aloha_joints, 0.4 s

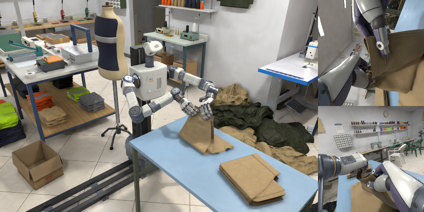R joints 68 21 -66 108 -3 -91 121, 661 -23 899, 75 39 -53, 61 -71 35, 1, tips 14 38 126, 23 53 126, 4 55 127, -13 48 122, -28 49 109. L joints 83 18 -65 62 95 -39 -67, 765 -27 899, 69 -26 -68, 2 94 -33, 1, tips 16 -38 124, 22 -55 126, 4 -54 126, -12 -48 122, -28 -49 109. Torso joints 458. Base. Camera 1748 -1102 1725, -73 51 -46, 58 82 0
[1.442, 0.310, -1.142, 1.087, 1.666, -0.680, -1.172, 0.02, 0.016, -0.038, 0.124, 0.022, -0.055, 0.126, 0.004, -0.054, 0.126, -0.012, -0.048, 0.122, -0.028, -0.049, 0.109, 1.187, 0.359, -1.146, 1.881, -0.057, -1.588, 2.115, 0.01, 0.014, 0.038, 0.126, 0.023, 0.053, 0.126, 0.004, 0.055, 0.127, -0.013, 0.048, 0.122, -0.028, 0.049, 0.109, 0.458, 0.000, 0.000, 0.000]

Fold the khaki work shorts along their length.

[1.537, 0.200, -1.162, 0.983, 1.648, -0.764, -1.195, 0.00, 0.016, -0.052, 0.119, 0.021, -0.044, 0.122, 0.004, -0.048, 0.123, -0.012, -0.048, 0.122, -0.028, -0.049, 0.109, 1.174, 0.447, -1.038, 1.957, 0.024, -1.568, 2.173, 0.00, 0.020, 0.080, 0.104, 0.018, 0.030, 0.115, 0.005, 0.041, 0.120, -0.013, 0.047, 0.122, -0.028, 0.049, 0.109, 0.457, 0.000, 0.000, 0.000]
